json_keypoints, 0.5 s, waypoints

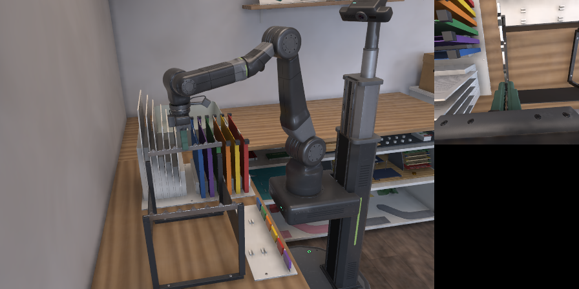R 534 84 292, -3 0 -100, -2 100 1, 4. Base. Camera 592 1194 766, -14 -91 -40, -98 17 -5
{"arm": {"points": [537.4, 83.3, 411.8, 534.1, 72.0, 291.8, 533.7, 95.7, 292.0]}, "base": [0.0, 0.0, 0.000]}

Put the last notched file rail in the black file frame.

{"arm": {"points": [540.8, 80.8, 399.9, 537.4, 71.2, 279.9, 537.6, 91.2, 279.9]}, "base": [-0.1, 0.0, 0.000]}
